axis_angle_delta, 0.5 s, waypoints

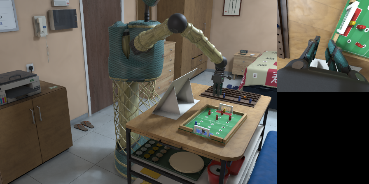R 689 -219 121, -1 0 -100, -23 -97 1, 28. Base. Camera 827 -1996 749, -37 86 -34, 92 39 -1

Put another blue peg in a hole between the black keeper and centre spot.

position: 4.0 19.4 -2.5; rotation: 0.50 -0.42 0.76 0.7
base: 0.0 0.0 0.0
